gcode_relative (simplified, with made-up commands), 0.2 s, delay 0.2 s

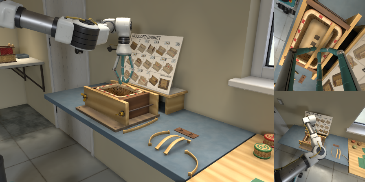R 632 -315 165, -3 0 -100, 99 -11 -3, 11, tips 0 -19 200, 6 5 199, -8 4 199. Base. Camera -231 -1215 483, 70 65 -28, 68 -73 0

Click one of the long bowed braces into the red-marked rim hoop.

G91 G1 X0.1 Y-1.9 Z-10.1 A-0.2 B0.5 C0.3 S0.0
